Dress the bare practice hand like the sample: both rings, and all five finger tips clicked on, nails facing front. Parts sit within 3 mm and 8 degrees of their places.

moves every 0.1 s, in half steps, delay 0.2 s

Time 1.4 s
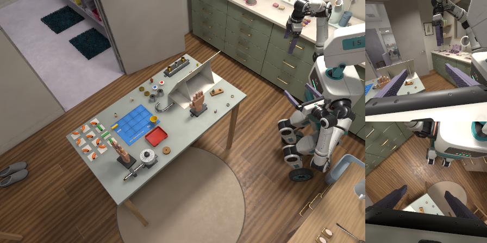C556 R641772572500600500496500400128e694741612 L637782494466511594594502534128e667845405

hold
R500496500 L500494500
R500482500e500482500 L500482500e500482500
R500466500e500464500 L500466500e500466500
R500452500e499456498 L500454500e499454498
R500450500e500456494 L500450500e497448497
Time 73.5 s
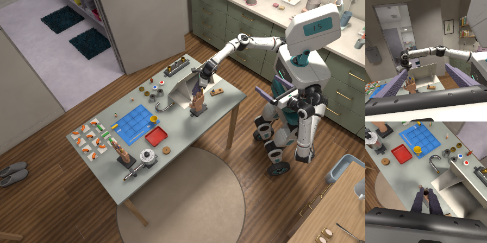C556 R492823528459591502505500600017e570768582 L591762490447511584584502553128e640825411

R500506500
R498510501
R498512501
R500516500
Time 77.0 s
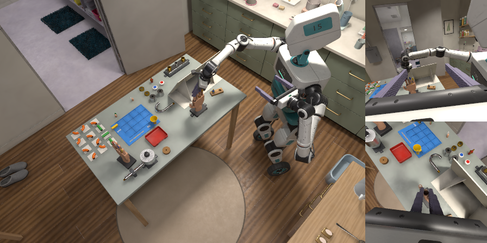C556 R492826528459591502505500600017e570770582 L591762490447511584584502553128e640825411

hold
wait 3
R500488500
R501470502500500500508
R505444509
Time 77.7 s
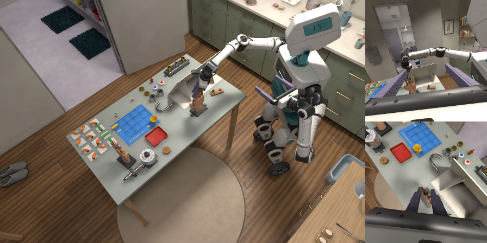C556 R492826528459591502505500600031e570770582 L591762490447511584584502553128e640825411

R512424521500502500515
R523420545
R533430567500502500508
R541444589500504500500
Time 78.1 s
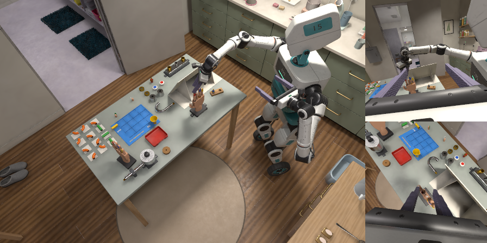C556 R493813531459591502506500600046e571765583 L590762490447511584585502553128e640825411

R549458599500504500506e524462613
R553468604500504500500
R554474606499504498500
R553480609501504497500
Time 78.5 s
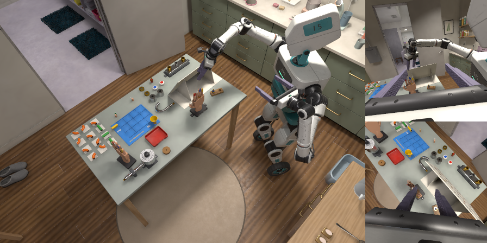C556 R503801550458591503508500600060e575756604 L590762490447511584585502553128e640825411

R553484609501506497500
R553486609
R553488609502504499500
R553490610502506499500
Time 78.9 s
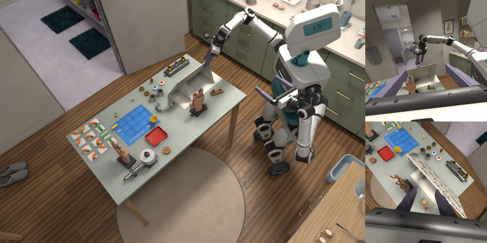C556 R514797574458591504511501599060e583754627 L591762490447511584585502553128e640825411

R553494609499506498500e563524584
R551498605499504498500
R548502597502504499500
R540506579502504499500
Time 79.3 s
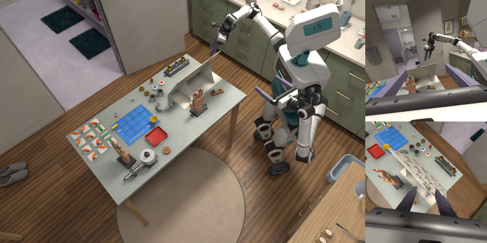C556 R525795597458590505514501599060e596758647 L591762490447511584585502553128e640825411

R530508559
R518508538501502497500
R507508519
R503506508
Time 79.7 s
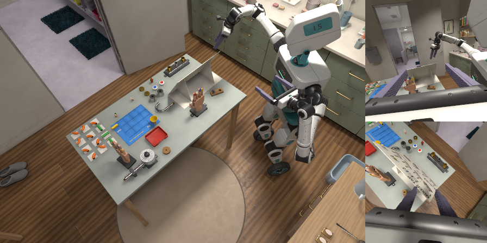C556 R533796613458590506516501599060e606766659 L591762490447511584585502553128e640825411

hold
R500500500
hold
hold
B500500504
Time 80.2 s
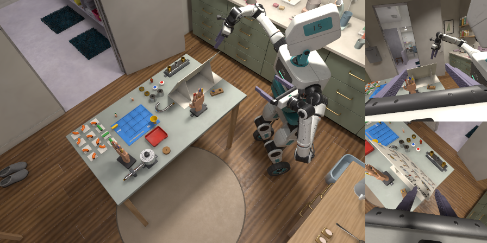C556 R534797614458591507517500599060e607768660 L591762490447511584584502553128e640825411

B500500512
B500500520
R499500498 B500500528
R499500498 B500500536
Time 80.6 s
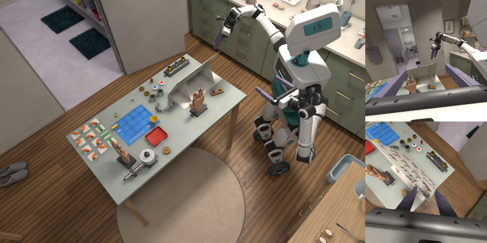C556 R533797612458591506515500599060e606768659 L591762489445511583584502555128e642825411

B500500544
R499500498 L501500497 B500500551
B500500558
B500500563
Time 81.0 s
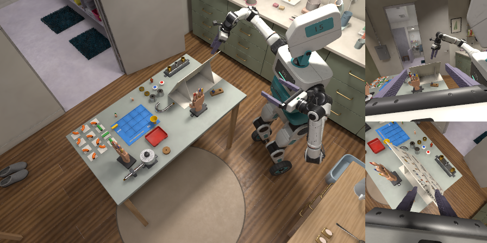C556 R526797598458591502505500600060e593768652 L597762482437511577577502563128e655825409

B500500568
B500500572
R499498498 B500500576
B500500579
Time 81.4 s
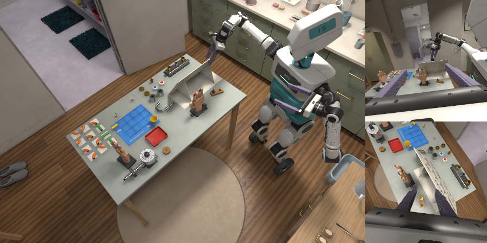C556 R517797570459591494486500599060e573768636 L609762470424511564564502577128e680825409

B500500582
B500500583
B500500582
B500500581
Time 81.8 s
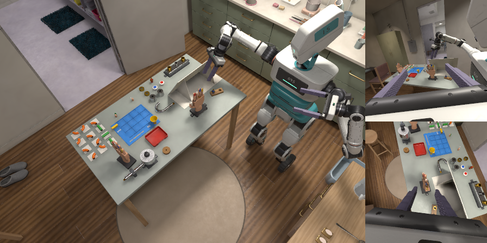C556 R513797534461591484463500593060e552767611 L627762458411511544544502590128e710825416

B500500580
B500500578
B500500575
B500500571
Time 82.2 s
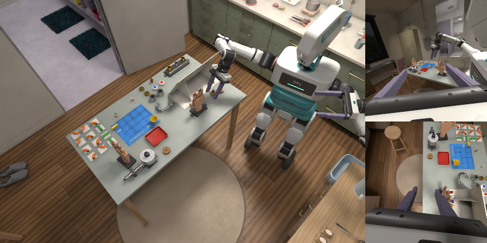C556 R519797496466591475441500581060e538767581 L647762451403511520521502598128e739825430

R501500502 B500500566
B500500561
B500500555
B500500548
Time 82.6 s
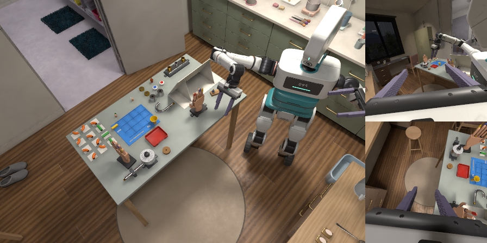C556 R532797465472591469425500566060e532767552 L667762449401511499499502600128e760825449

B500500540
R498500501 B500500533
L498500501 B500500525
B500500517
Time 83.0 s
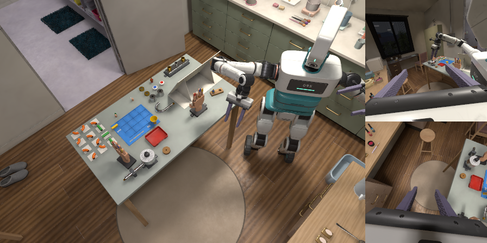C556 R544796446477591465416500554060e531768532 L680762450402511484484502599128e772825464

R499500503 B500500508
L498500501 B501500501
B505500495
B511500490
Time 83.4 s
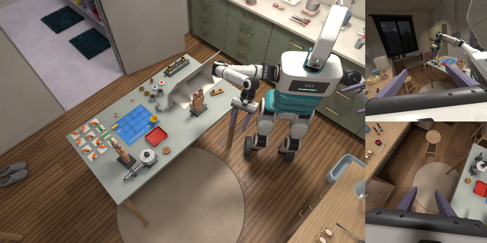C556 R549797440479591464413500549060e531768524 L685762451403511479479502598128e776825470

B517500486
B523500481
B528499476
R498502501 B533499472
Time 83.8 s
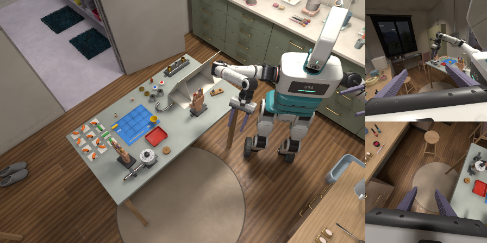C556 R546796439478591464414500552060e530768524 L682762446402511481481502598128e774825463

B538499468
B542499464
B546498460
L497500499 B551498456
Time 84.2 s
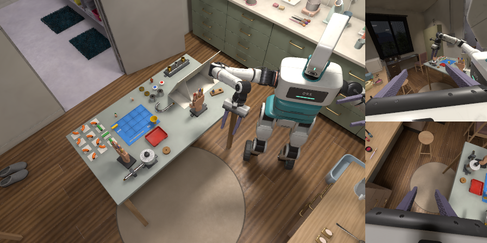C556 R535796436476591466419500559060e526768522 L671762432401511489490502599128e764825440

R498502501500502500500 B555497452
R497502499 B558497449
B562497447
B565497445
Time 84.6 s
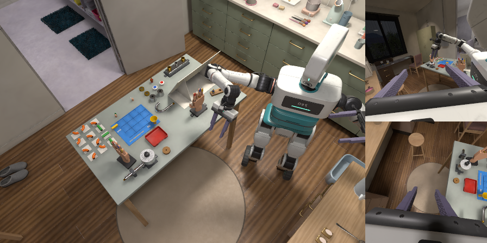C556 R518796433471591469428500569060e520768519 L652762411401511503503502600128e745825407

B567497442
B569496440
B571496438
B572496437
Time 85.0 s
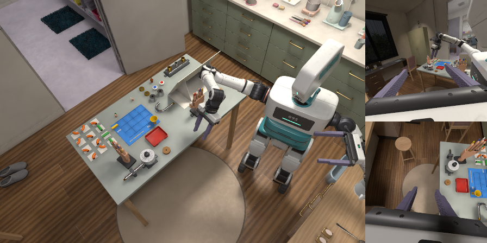C556 R495797432466591475441500580060e512768517 L623762388402511519519502598128e715825369

B573496437
B574495437
L498500501 B574495436
B574496436
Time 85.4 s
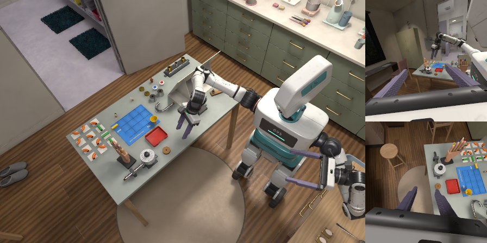C556 R470797436462591482457500590060e503768516 L587762368408511537538502593128e674825332

B573496437
B572496438
B570496439
B568496441
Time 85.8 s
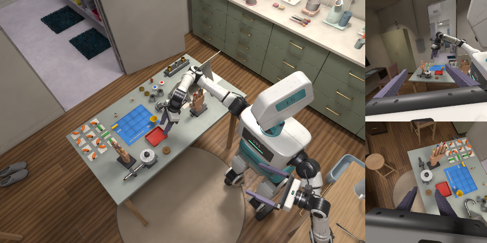C556 R445797445459591489475500597060e493768517 L547762355417511554555502584128e625825303

B566496443
B564497445
B561497448
B557497451
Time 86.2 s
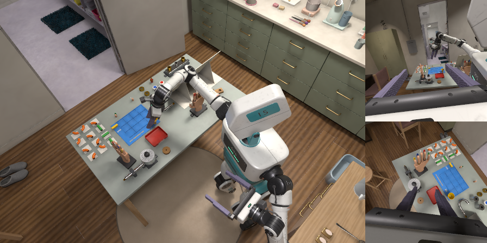C556 R424797457458591497493500600060e484768520 L508762351428511569569502572128e575825286

B553498454
B549498457
B544499461
B540499465
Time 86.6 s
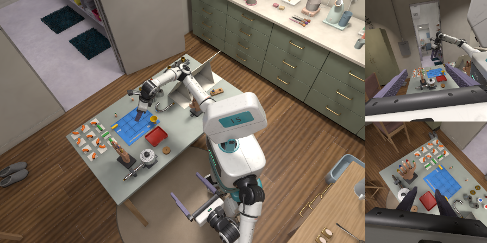C556 R408797471458591503508500600060e477768523 L475762353439511579579502561128e532825278

B535499470
B530499474
L502500499 B525499478
R502498499 B520500483
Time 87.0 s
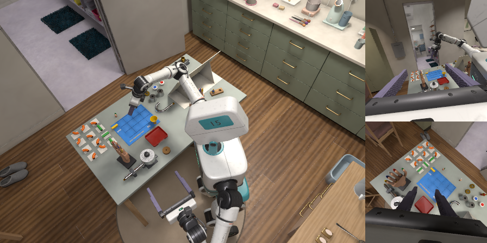C556 R398797481459591508519500598060e472768526 L452762357448511585585502552128e501825276

R499498498 B515500488
B509500492
hold
R503500501
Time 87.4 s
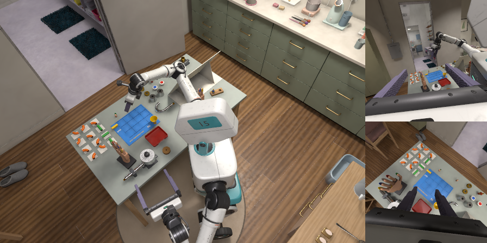C556 R393797487459591510524500597060e470768527 L441762360453511587588502547128e485825277

hold
hold
hold
hold
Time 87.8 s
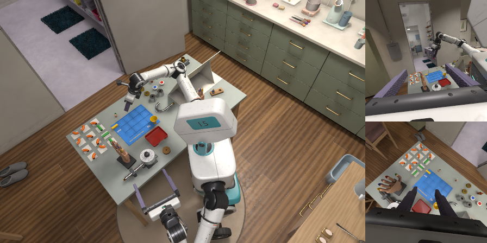C556 R393796488459591510525500597060e470768528 L440762360453511588588502547128e483825277

L502500499
hold
hold
hold
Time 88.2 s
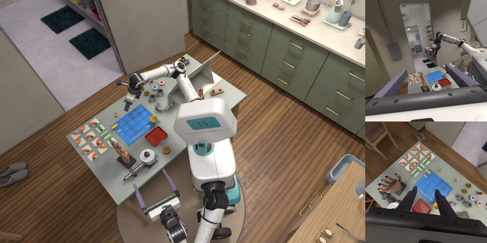C556 R393797488459591510525500597060e470768528 L440762360453511588588502547128e483825277

R495500510500504500497
R489500521500508500492
R478506544500514500500
R465516566500522500488
R456530584500528500500
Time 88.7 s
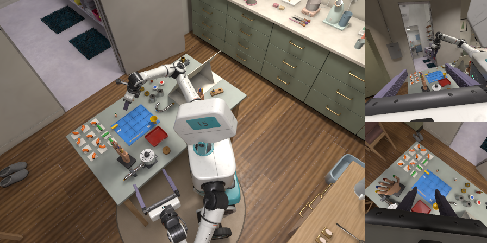C556 R391797491460591512529500596060e470768528 L440762360453511588588502547128e483825277

R453542592500532500496
R452550594500532500500
R453556592502532499500e488508496
R455562587502530499500e487504494
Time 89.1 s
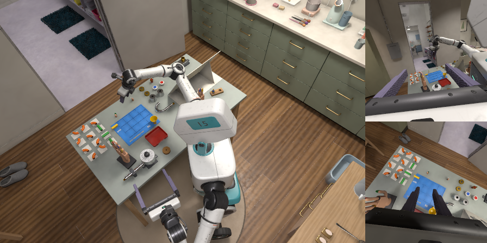C556 R382804509464591519549501587044e468771528 L440762360453511588588502547128e483825277

R456566584501530502500
R457574582501528502500
R460580576501526502500
R463586569501524502500
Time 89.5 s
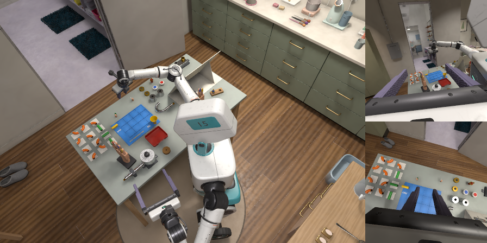C556 R372818528470591527567500574044e465773527 L440762360453511588588502547128e483825277

R468590563501522502500
R471596553501518502500
R476598545501516502500
R482594532501512502500
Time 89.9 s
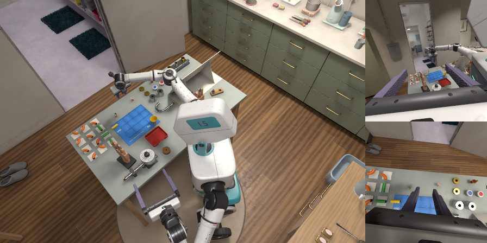C556 R365837543475592532579500561044e458777524 L440762360453511588588502547128e483825277

R486582520500506500500
R491564512500504500500
R495546504
R498528501
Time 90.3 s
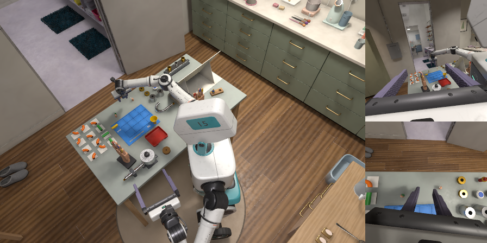C556 R362856550478592534584500555044e451784520 L440762360453511588588502547128e483825277

R500514500
R500506500
R500502500
hold
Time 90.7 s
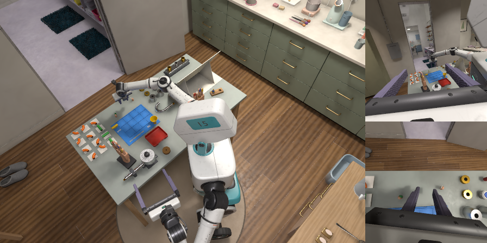C556 R361861550478591534584500554044e450787519 L440762360453511588588502547128e483825277

hold
R505498509
R514496520
R528500543501498502500
R539508560
